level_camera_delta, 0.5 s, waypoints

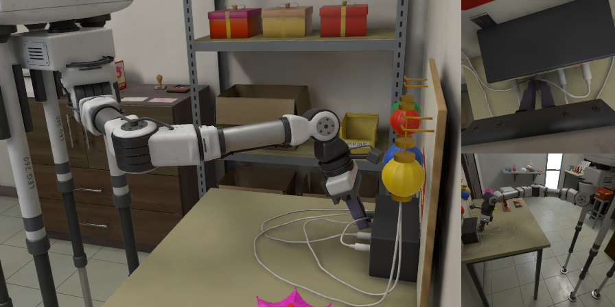R 248 487 899, 38 92 -12, -33 1 -94, 11. Base. Camera 1341, -2 34 94, 100 5 0

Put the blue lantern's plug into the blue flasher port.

R508500497499500497489 B500500500
